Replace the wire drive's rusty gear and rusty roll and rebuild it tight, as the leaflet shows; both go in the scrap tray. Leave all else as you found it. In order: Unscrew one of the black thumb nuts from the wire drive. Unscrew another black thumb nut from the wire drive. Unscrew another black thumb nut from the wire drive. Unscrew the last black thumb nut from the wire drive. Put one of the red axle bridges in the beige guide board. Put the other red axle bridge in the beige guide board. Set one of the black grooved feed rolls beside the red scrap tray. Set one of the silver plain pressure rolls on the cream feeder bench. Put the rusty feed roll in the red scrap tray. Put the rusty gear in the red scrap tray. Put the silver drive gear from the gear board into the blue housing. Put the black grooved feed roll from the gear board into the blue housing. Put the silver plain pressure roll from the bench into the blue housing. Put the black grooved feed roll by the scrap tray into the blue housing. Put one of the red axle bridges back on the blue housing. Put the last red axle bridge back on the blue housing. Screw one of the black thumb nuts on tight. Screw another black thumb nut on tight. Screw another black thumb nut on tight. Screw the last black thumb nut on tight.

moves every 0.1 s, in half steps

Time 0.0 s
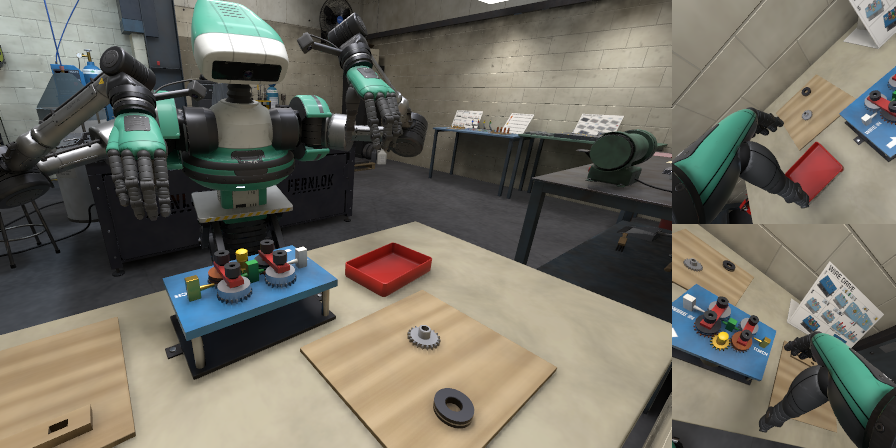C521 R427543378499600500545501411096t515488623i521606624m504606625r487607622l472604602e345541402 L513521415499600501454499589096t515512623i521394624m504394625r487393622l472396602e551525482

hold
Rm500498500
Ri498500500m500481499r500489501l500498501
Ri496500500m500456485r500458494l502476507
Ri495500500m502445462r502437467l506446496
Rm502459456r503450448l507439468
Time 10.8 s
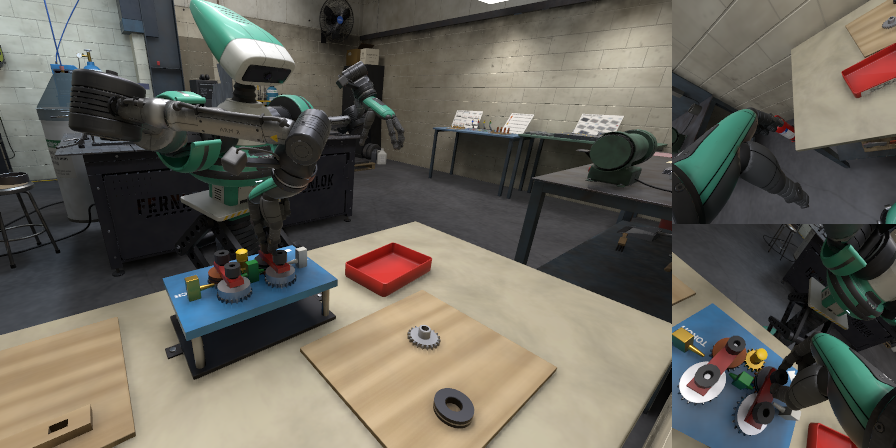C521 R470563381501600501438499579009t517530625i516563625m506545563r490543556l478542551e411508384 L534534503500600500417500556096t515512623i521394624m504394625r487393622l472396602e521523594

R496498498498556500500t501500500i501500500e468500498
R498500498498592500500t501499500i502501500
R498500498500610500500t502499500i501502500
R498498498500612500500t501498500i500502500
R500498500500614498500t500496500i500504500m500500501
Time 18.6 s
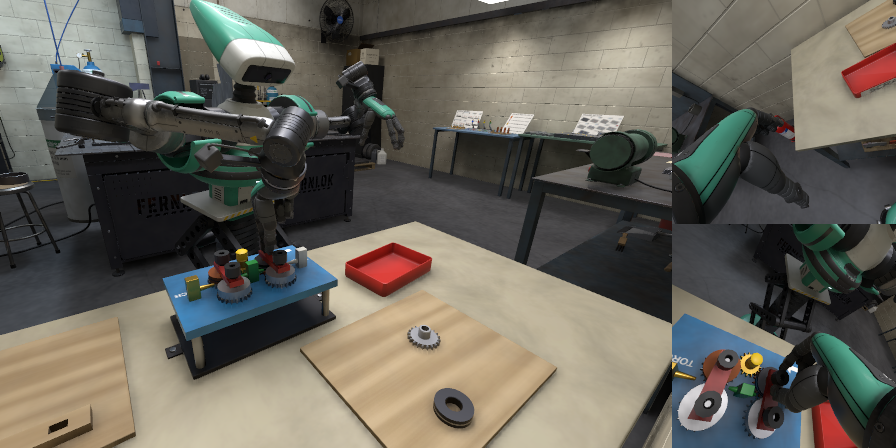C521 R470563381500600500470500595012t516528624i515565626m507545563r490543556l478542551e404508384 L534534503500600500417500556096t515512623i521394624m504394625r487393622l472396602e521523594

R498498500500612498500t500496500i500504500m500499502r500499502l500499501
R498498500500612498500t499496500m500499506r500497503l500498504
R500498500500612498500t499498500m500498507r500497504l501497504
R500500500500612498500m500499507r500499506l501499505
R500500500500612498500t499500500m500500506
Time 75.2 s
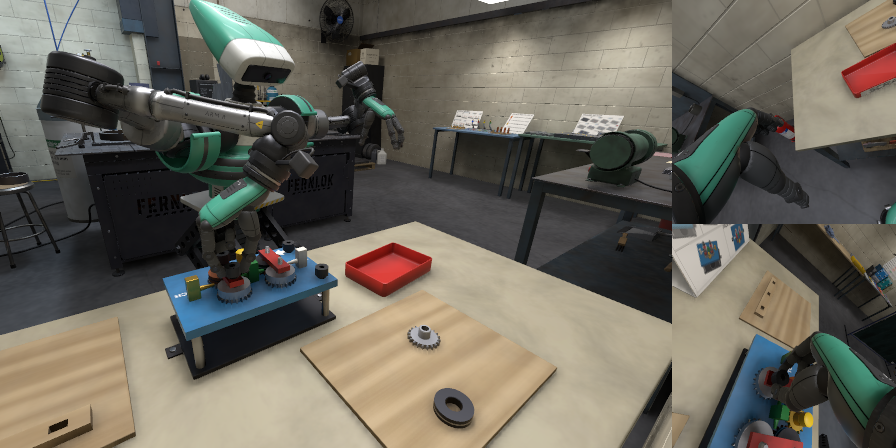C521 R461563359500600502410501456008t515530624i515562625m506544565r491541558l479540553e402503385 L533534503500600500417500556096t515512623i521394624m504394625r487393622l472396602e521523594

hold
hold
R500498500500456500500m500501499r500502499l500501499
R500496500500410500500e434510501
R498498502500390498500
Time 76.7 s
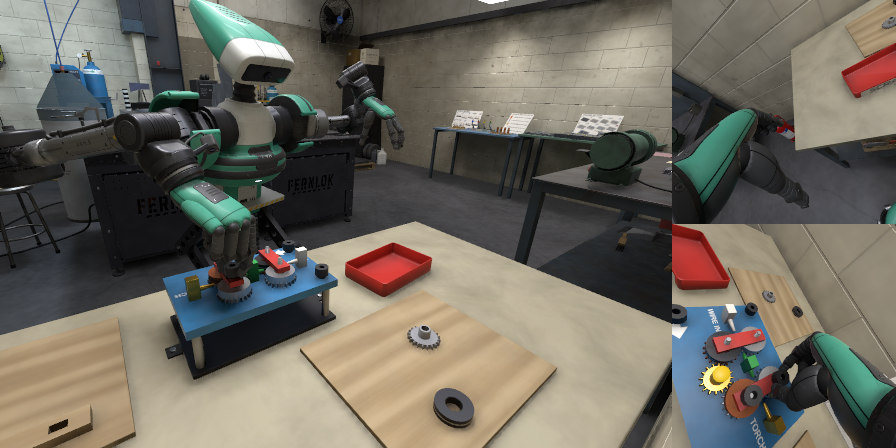C521 R461563359499600499598500478008t516531624i515563626m506545563r490543556l478542551e361531395 L533534503500600500417500555096t515512623i521394624m504394625r487393622l472396602e521523594

R500498500504388500500
R498496500504388500500
R500496500502388500500
R500498500502388500500
R500496500502388500500
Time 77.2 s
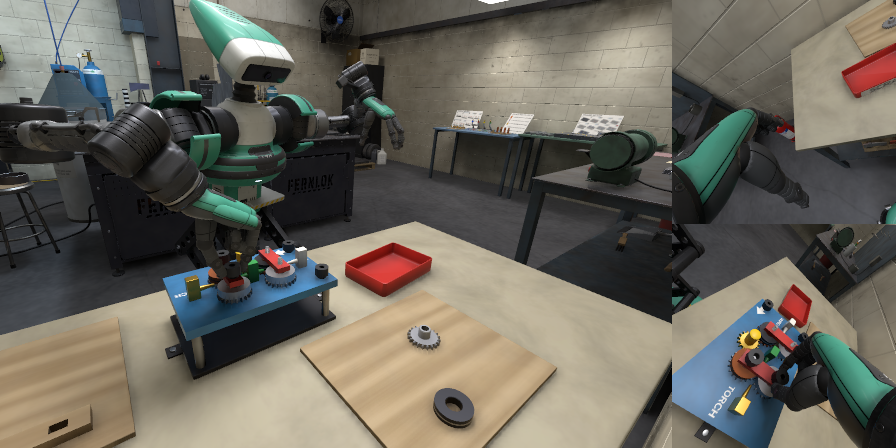C521 R461563359501600499569500572008t516531624i515563626m506545563r490543556l478542551e376519387 L533534503500600500417500555096t515512623i521394624m504394625r487393622l472396602e521523594

R500496500502388500500t500518494i504479492e612456473
R500498500502388502500
R500496500502388502500
R500498500500388502500e596480497
R500498502500386502500e581470507
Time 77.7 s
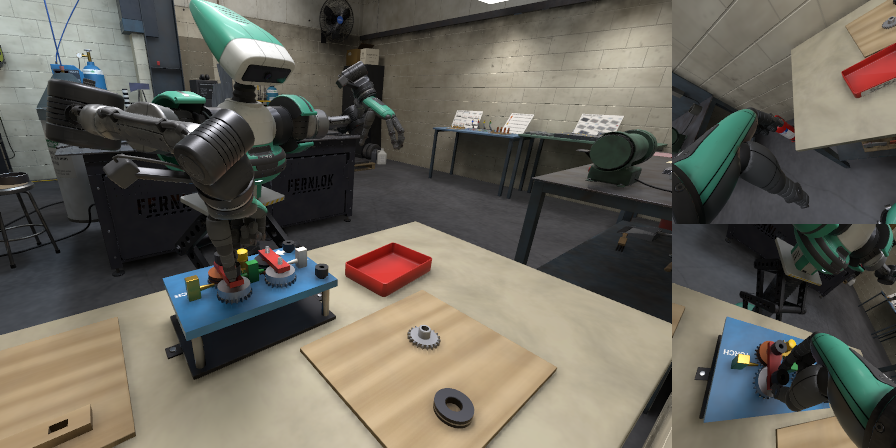C521 R461563359503600500473500596008t515531624i516563626m506545563r490543556l478542551e402511383 L534534503500600500417500556096t515512623i521394624m504394625r487393622l472396602e521523594

R500496502500392504500e570452516
R500496500500430504500e546458515
R500496500500472502500
hold
hold
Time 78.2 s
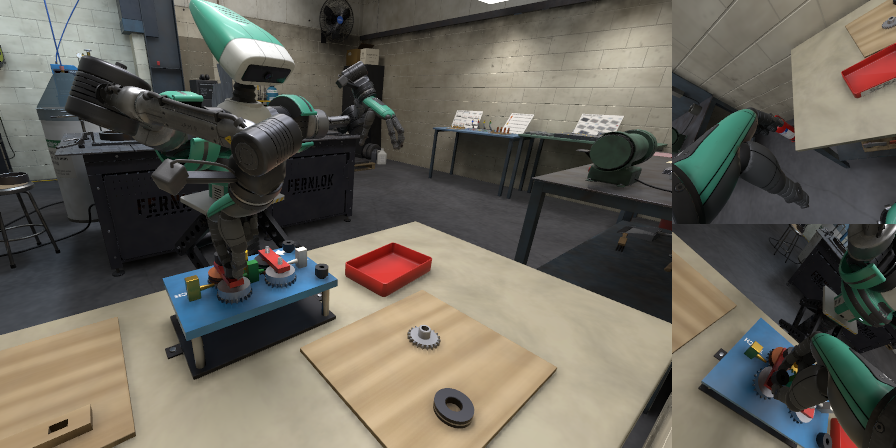C521 R461563359502600502436500577008t515530624i516563626m506545563r490543556l478542551e412504385 L533534503500600500417500556096t515512623i521394624m504394625r487393622l472396602e521523594

R500498500498508502500t502515495i502483494
R500498500498520500500t501506498i501493498
R500498500500554500500t500499500i500501500e475524491
R500498500500590500500i500501500
R500498498500608500500t501498500i500502500
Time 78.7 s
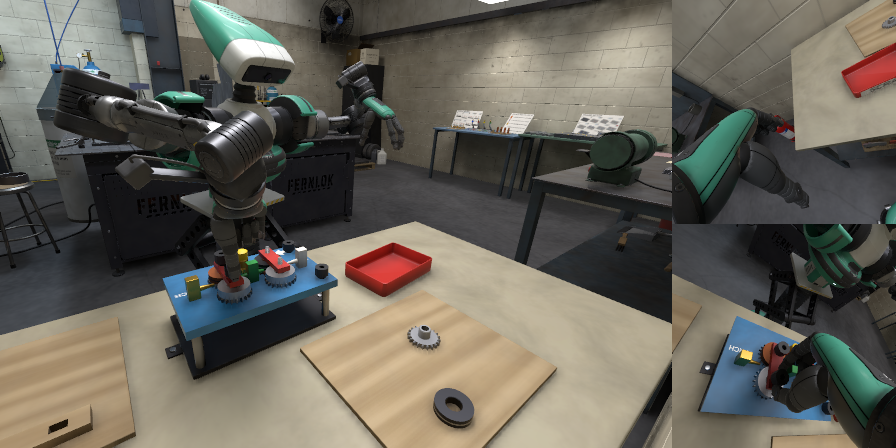C521 R461563359501600500469500595011t514529624i517565626m506545563r490543556l478542551e407508384 L534534503500600500417500555096t515512623i521394624m504394625r487393622l472396602e521523594

R498498500500610498500t501498500i500502500e411532494
R498498502500610498500t501496500i500504499m500500501r500500501l500500501
R498498500502612498500i499504499m500499505r500500503l500499504
R500498500502612498500i499503500m500498507r500499503l500499503
R500500500500612498500i499501500m500499507r500498506l501498505
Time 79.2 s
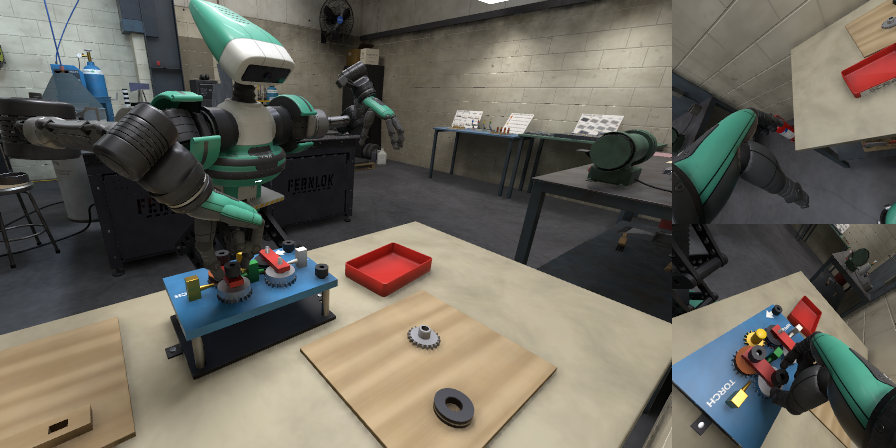C521 R461563358500600500572500569017t515525624i516570625m506543569r490542559l478541554e381517386 L533534503500600500417500556096t515512623i521394624m504394625r487393622l472396602e521523594

R500500502500610498500m500500506r500499504l500500503
R500498504500610498500r500500504l500500503
R500498504500610498500r500500502l500500502
R500500502498610498500m500500501r500500502e453542533
R500500502498608500500r500500502
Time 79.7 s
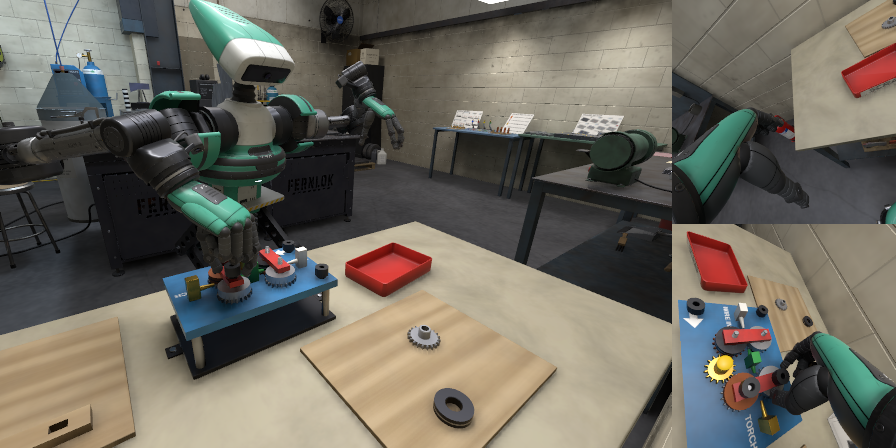C521 R460563359500600501597500475017t515525624i515570625m506543573r490541564l478540558e362529394 L533534503500600500417500556096t515512623i521394624m504394625r487393622l472396602e521523594

R502498502498608500500r500500502l501500501
R502500502498608500500r500499501
R502500500498608500500
R502500500498610500500l500499501
R502500500498612502500
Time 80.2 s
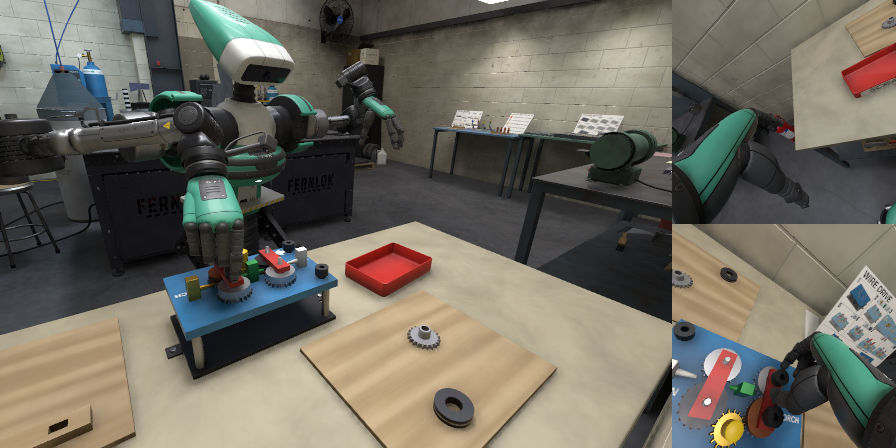C521 R460563359501600501531501405017t515525624i515570625m507543574r490540566l479539559e366525392 L533534503500600500417500556096t515512623i521394624m504394625r487393622l472396602e521523594

R502498502498612502500e590442462
R500498502500610502500e599438467 Le500496502
R500498500500610504500
R500500500500612504500e605446484
R502498502500612504500
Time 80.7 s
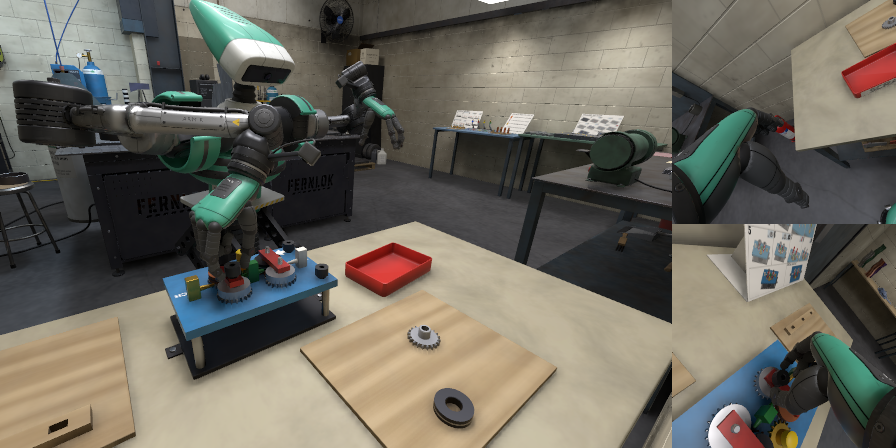C521 R461563359501600501435502424017t515525624i515570625m507543574r490540566l479539560e390511384 L533534503500600500417500556096t515512623i521394624m504394625r487393622l472396602e520522594

R500498500500606504500e587458500
R498500502500568504500 Le502506498
R498496500498528502500
hold
hold
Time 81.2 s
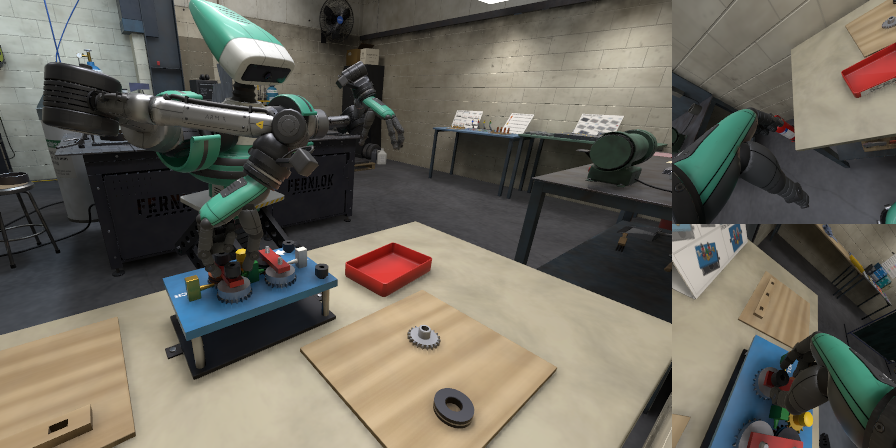C521 R461563359500600501410500457017t515525624i515570625m507543574r490540566l479539560e402506384 L533534503500600500417500556096t515512623i521394624m504394625r487393622l472396602e521523594

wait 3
R500500502
hold
R500500500
hold
R500500500
Rt500504500i500496500
hold
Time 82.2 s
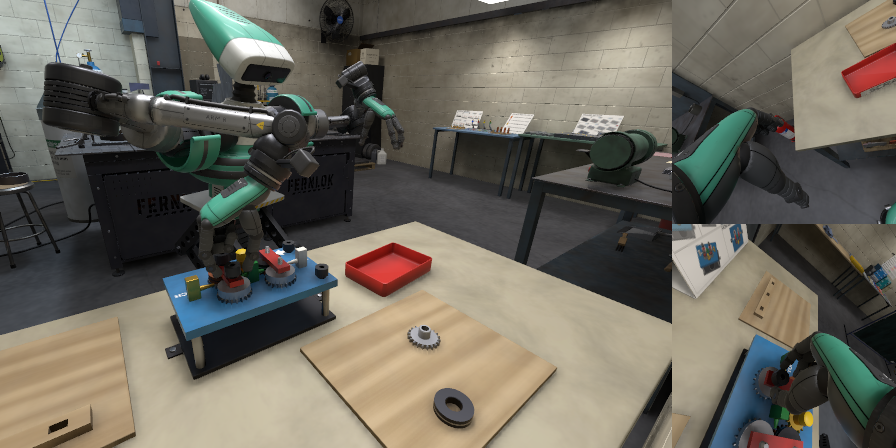C521 R461563359500600501410500457014t515526624i515568625m507543574r490540566l479539560e402506384 L533534503500600500417500556096t515512623i521394624m504394625r487393622l472396602e521523594

Ri500496500
Rt500503500i500496500
Rt500503500i500496500
Rt500503500i500496500
Rt500504499i500495499l500500499
Rt501512497i502488496m500500498r500500497l501500498
Rt502519494i503481493m500500497l501500497
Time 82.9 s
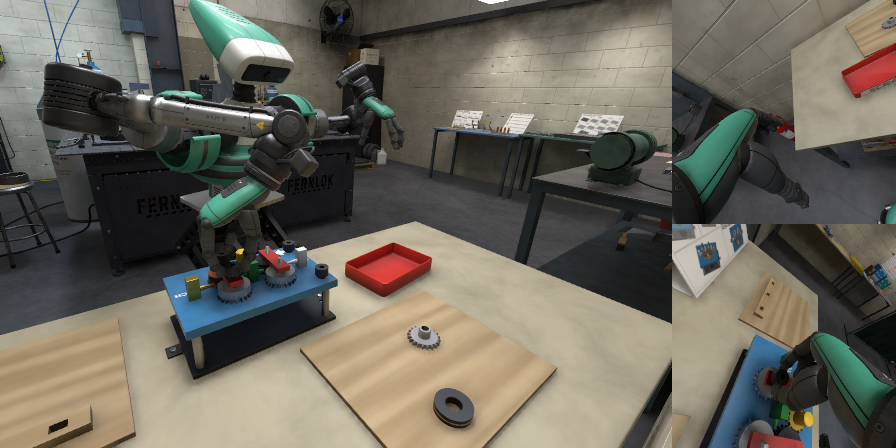C521 R461563359500600501410500457008t515530624i516563625m507543573r490540564l479539558e402506384 L533534503500600500417500556096t515512623i521394624m504394625r487393622l472396602e521523594

Rm500500497r500500497
Rt502520494i503481494m500500497r500500497l501500497
R500500500500478500500m500500497r500500497
R500500500502436500500m500500497r500500497l500500498e458500503
R498500498500402500500i502481493m500500497r500500497l500500498
R498500498500390500500
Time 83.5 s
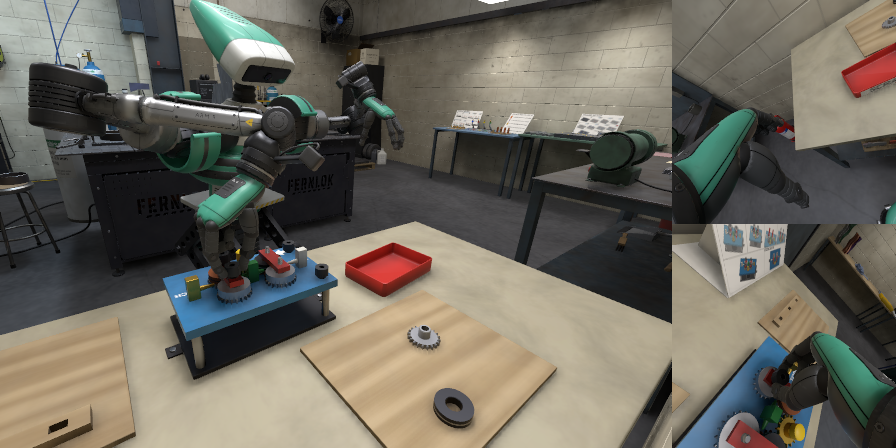C521 R461563359500600502427501431007t515531624i516563626m507543568r491540560l479539555e393507385 L534534503500600500417500556096t515512623i521394624m504394625r487393622l472396602e521523594

R500500500500388500500m500500497r500501498l500501498
R500500500500388498500
R498500500500388498500
R498500500500388500500m500501498r499501499l500501499
R500500500500388500500
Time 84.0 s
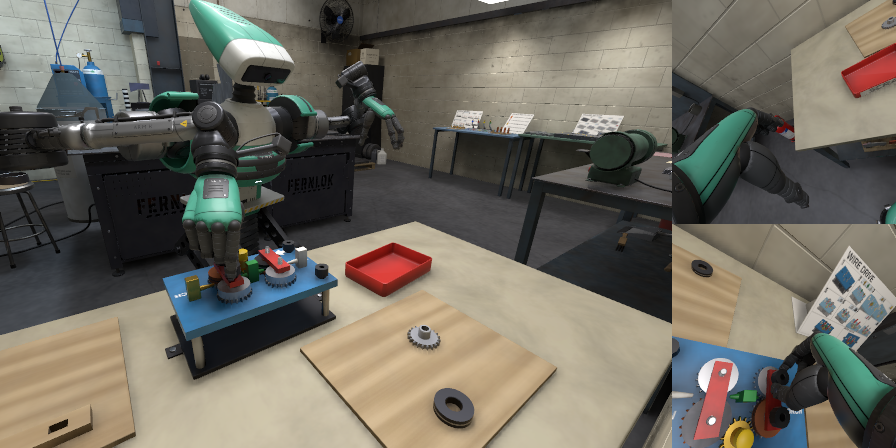C521 R461563359499600501532501405008t516531624i515563625m507543564r490541557l479540552e368524390 L533534503500600500417500556096t515512623i521394624m504394625r487393622l472396602e521523594

R500500500500388498500
R498500500500388498500t500519493m500501499r500501499l500501499
R498500500500390498500
R500500500502392500500
R500500498502390500500
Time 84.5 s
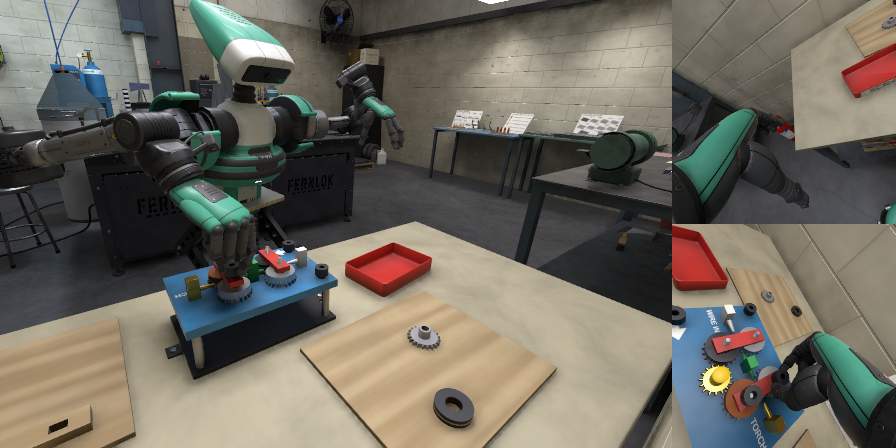C521 R460563359500600499595500467008t516531624i515564625m507545562r490542556l478542551e362530395 L533534503500600500417500555096t515512623i521394624m504394625r487393622l472396602e521523594

R500500498502388500500
R500498500502388500500
R500498500502388500500
R502498500502388500500
R502498500502386502500e607452470
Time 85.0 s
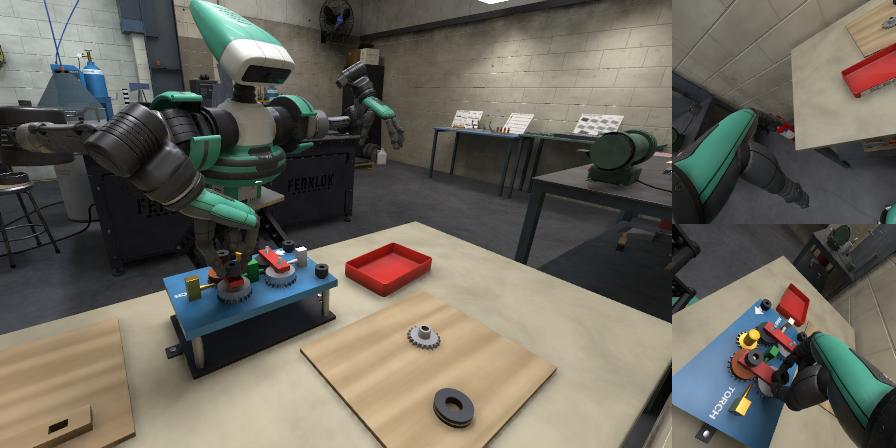C521 R461563358502600499571500571008t516532624i515564625m507545562r490542556l478542551e378519386 L533534503500600500417500556096t515512623i521394624m504394625r487393622l472396602e521523594

R502500502502386502500
R502498502500386502500t499517494r500501500e611468486
R500498502500386502500
R500498502500388504500e591482500
R502500502500392504500e580462511
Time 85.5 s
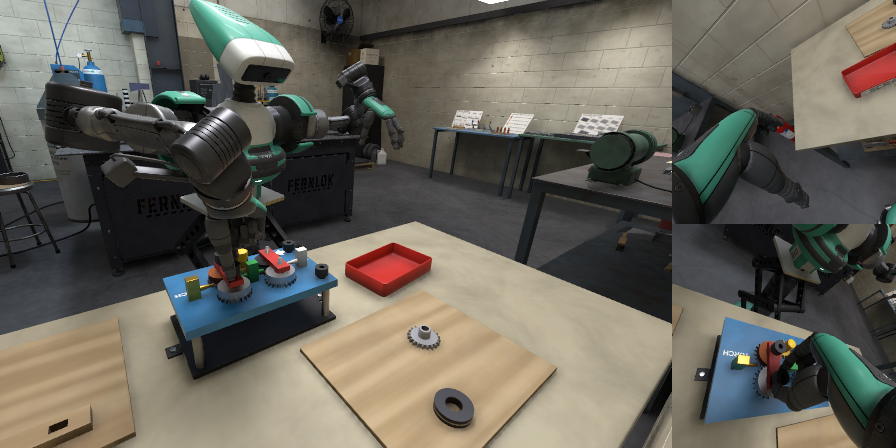C521 R461563359503600500475500597008t515531624i515564625m507545562r490543556l478542551e404511383 L533534503500600500417500556096t515512623i521394624m504394625r487393622l472396602e521523594

R502500502500406504500e563444519
R500498500500444504500
R500498500
R500498500498496502500
hold
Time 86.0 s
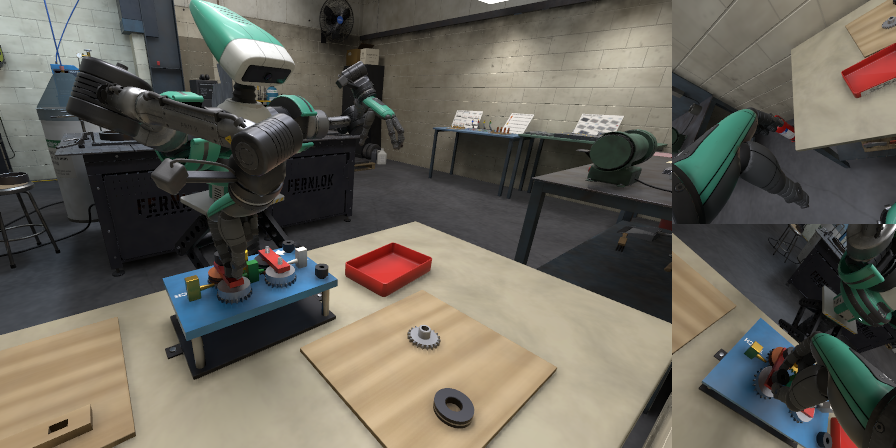C521 R461563359501600501436500577008t515531624i515564625m507545562r490543556l478542551e412504385 L533534503500600500417500556096t515512623i521394624m504394625r487393622l472396602e521523594

hold
R500498502500508500500t500513496i502486495
R500500502500520500500t500504499i501496499
R500500500500554500500t500499500i500501500e475524491
R500498500500590500500t500499500i500502500
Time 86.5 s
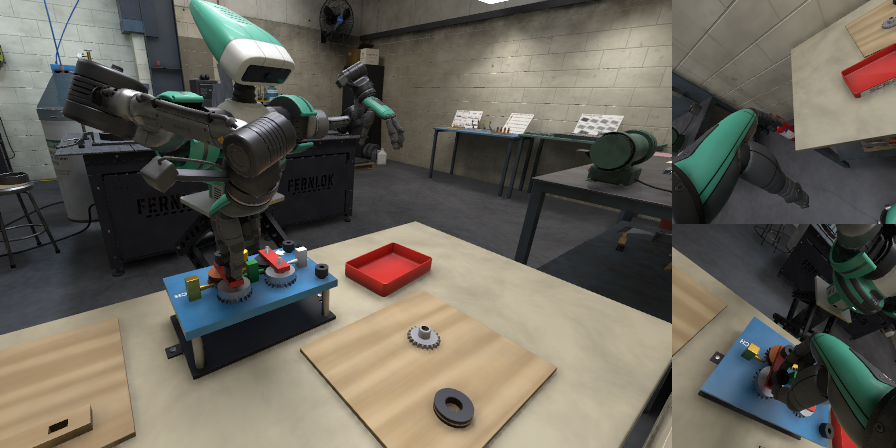C521 R461563359501600500452500587010t515530624i515565625m507545562r490543556l478542551e409507385 L533534503500600500417500556096t515512623i521394624m504394625r487393622l472396602e521523594

R500500500500608500500t500498500i500502500
R498500500500610500500t501498500i500502500
R498498500500610498500t501497500i500503500
R498498500500612498500t500497500m500500501r500500501l500500501
R498498500500612498500m500499505r500499502l500499504
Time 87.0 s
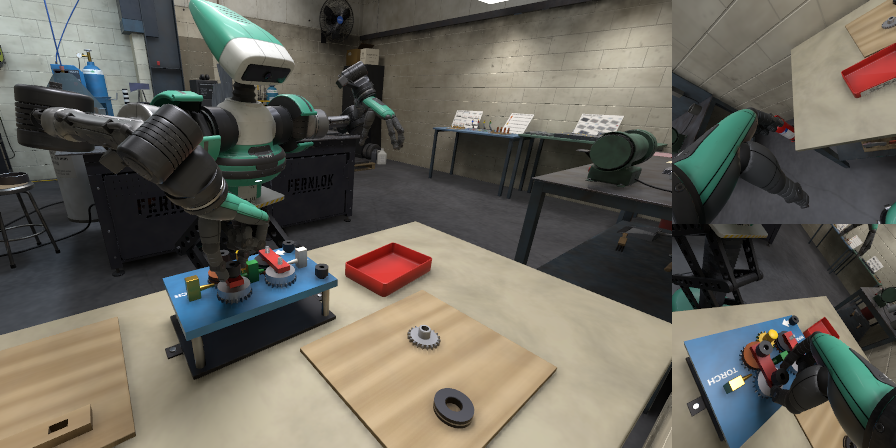C521 R461563358500600500539500592015t515527624i515568625m507545562r490543556l478542551e387514384 L533534503500600500417500556096t515512623i521394624m504394625r487393622l472396602e521523594

R498498502500610498500t500498500m500499508r500498506l500499503
R500498502500610498500m500498508r500499504l501498505
R500500502500610498500m499500506l500500503
R500500502500610498500m499500502r500500502l500500503
R500500502498610498500m500500502l500500502e453544531
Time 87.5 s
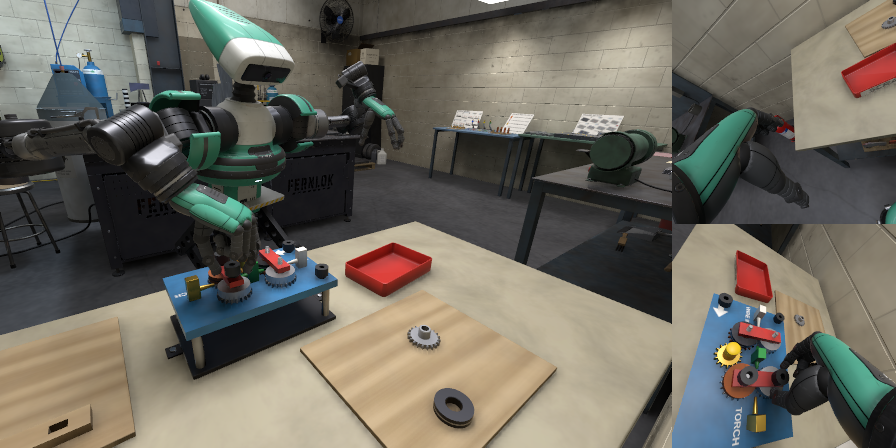C521 R460563359499600501600500505017t515524624i515569625m506543572r490541562l478540557e364527393 L533534503500600500417500556096t515512623i521394624m504394625r487393622l472396602e521523594

R500500502498608500500m500500502r500500502
R502500502498608500500r500500502
R502498500498608500500r500500502l501500501
R502498500498610500500
R502500500498610500500r500499501
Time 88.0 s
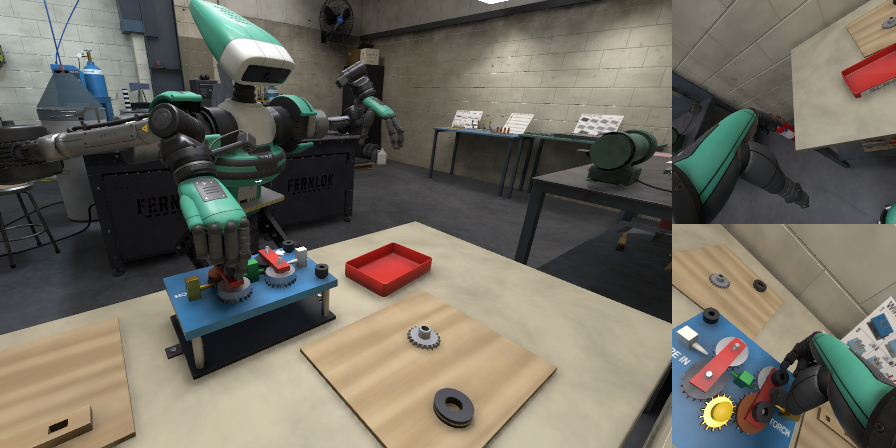C521 R460563359500600502558502419017t515524624i515569625m506543574r490541565l479540559e363528393 L533534503500600500417500555096t515512623i521394624m504394625r487393622l472396602e521523594

R502500500498610502500r500499501l500499501
R502500502498610504500e588438462 Le502500500
R502500502498612504500
R500496498498612504500
R500500500500610504500e603448484
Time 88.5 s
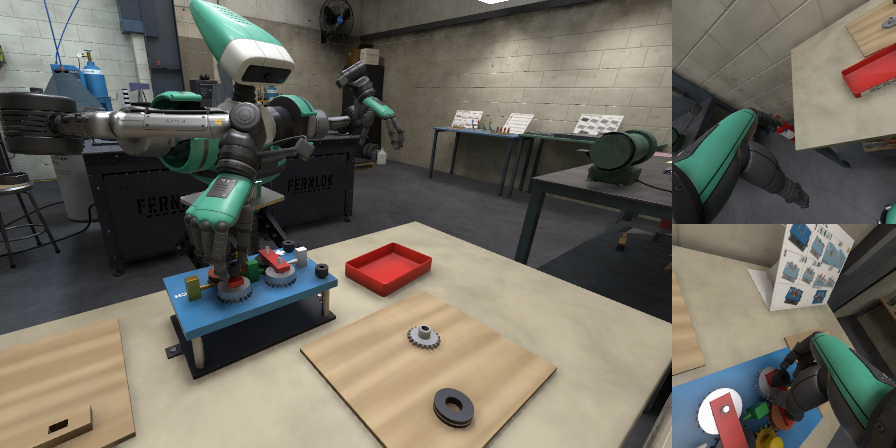C521 R461563359501600502461502408017t515524624i515569625m506543574r490540566l479539560e385514385 L533534503500600500417500556096t515512623i521394624m504394625r487393622l472396602e521523594

R500498500500610504500
R498496500498606504500e587458500
R498500502500570504500
R500496500498528502500
hold
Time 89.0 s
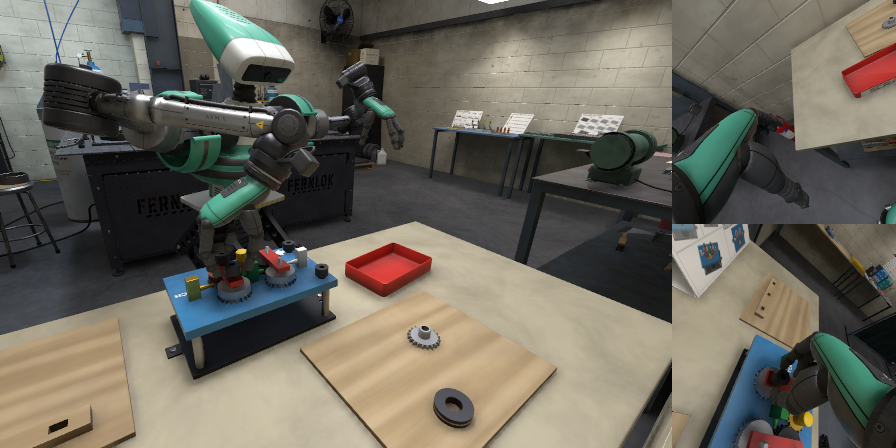C521 R461563359500600501410500456017t515524624i515569625m506543574r490540566l479539560e402506384 L534534503500600500417500556096t515512623i521394624m504394625r487393622l472396602e521523594

R498498500500500500500
Rt500501500i500498500
Rt500504500i500495500
hold
Rt500503500i500495500
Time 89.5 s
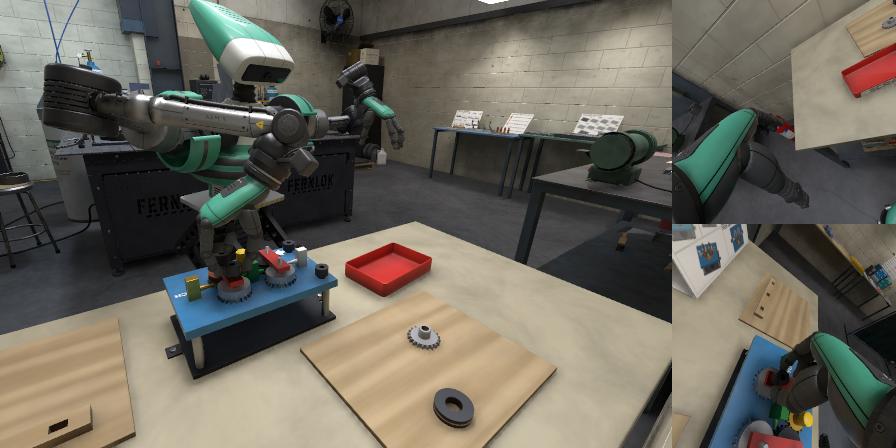C521 R461563359500600501410500457012t515527624i515566625m506543574r490540566l479539560e402506384 L533534503500600500417500556096t515512623i521394624m504394625r487393622l472396602e521523594

Rt500503500i500495500
Rt500503500i500499500
Rt500502500i500496499
Rt500509498i501489497m500500498r500500498l500501498
Rt501516495i503482494m500500497r500500497l501500497
Rt502519494i504480493m500500497l501500497
Rt502520494i503479493m500500497r500500497l501501497
